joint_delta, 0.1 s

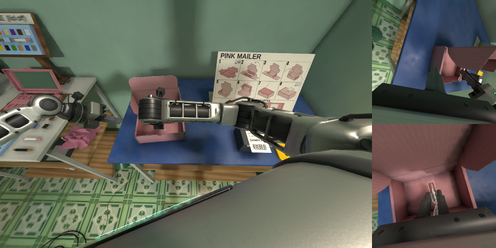R joints 49 15 -73 102 22 -101 86, 449 -33 873, 47 -13 -87, -25 -97 1, 15. L joints 62 50 -78 89 101 -52 18, 498 148 889, 15 -60 -78, -20 -79 57, 0. Torso joints 450. Base. Head -19 55. Camera 108 -23 1312, 54 -19 -82, -33 -95 0

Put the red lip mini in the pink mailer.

R470481480421464577500485 B500500500 E500500
